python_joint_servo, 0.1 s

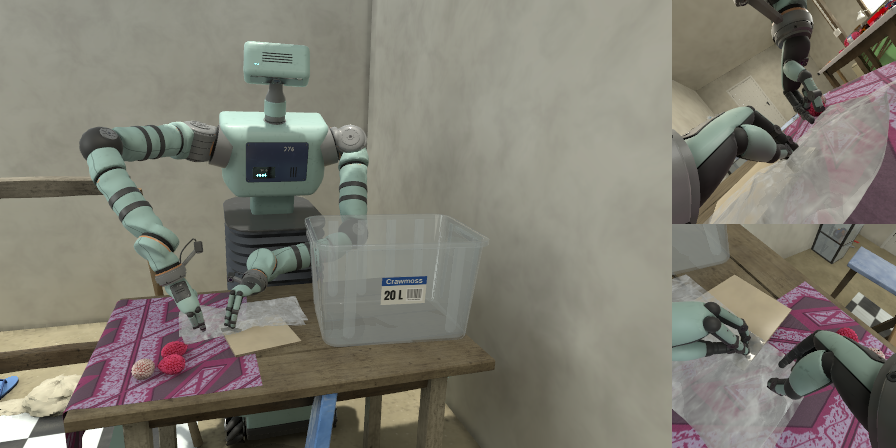R joints 96 68 -113 93 117 -28 33, 539 -234 637, -43 26 -87, 90 24 -37, 10, tips 12 25 104, 12 59 106, 5 36 62. L joints 54 5 -68 77 -24 -59 110, 530 -169 622, 49 -36 -79, -77 24 -59, 0, tips 11 -39 104, 19 -39 104, 3 -40 106. Torso joints 108. Camera 1529 -192 1109, -93 26 -24, 26 97 2
right.servo_j([1.679, 1.189, -1.967, 1.626, 2.034, -0.497, 0.578])
right.gripper.move(0.010)
right.move_thumb(0.012, 0.025, 0.104)
right.move_index(0.012, 0.059, 0.106)
right.move_middle(0.005, 0.036, 0.062)
left.servo_j([0.944, 0.095, -1.195, 1.343, -0.426, -1.031, 1.912])
left.gripper.move(0.000)
left.move_thumb(0.011, -0.039, 0.104)
left.move_index(0.019, -0.039, 0.104)
left.move_middle(0.003, -0.040, 0.106)
torso.move(0.108)

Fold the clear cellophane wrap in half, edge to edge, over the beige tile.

right.servo_j([1.681, 1.156, -1.981, 1.618, 2.007, -0.476, 0.612])
right.gripper.move(0.007)
right.move_thumb(0.012, 0.026, 0.104)
right.move_index(0.013, 0.053, 0.105)
left.servo_j([0.945, 0.093, -1.195, 1.340, -0.426, -1.030, 1.913])
left.move_thumb(0.014, -0.048, 0.101)
left.move_index(0.017, -0.031, 0.101)
left.move_middle(0.004, -0.036, 0.103)
